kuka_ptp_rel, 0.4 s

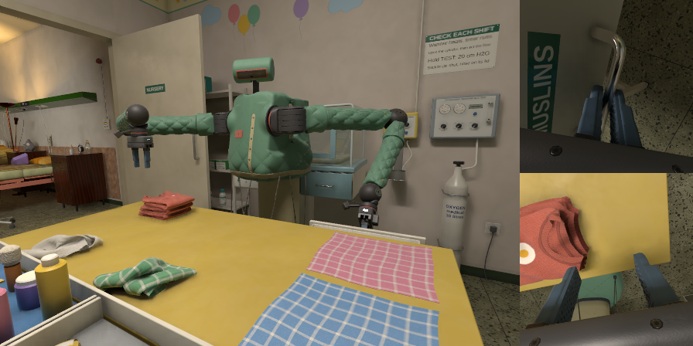R joints 89 48 -85 122 91 -94 64, 637 -147 1013, 0 0 -100, 18 -98 0, 59. L joints 87 142 -137 133 26 -16 -54, 193 637 720, 64 11 -76, -74 -14 -65, 10. Torso joints 643. Base. Camera 1159 957 1143, -75 -64 -16, -65 76 -2

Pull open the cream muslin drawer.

L: PTP_REL {A1 -0.73, A2 0.78, A3 -0.22, A4 0.12, A5 -0.45, A6 0.91, A7 -0.14}
L: GRIP(0.0)
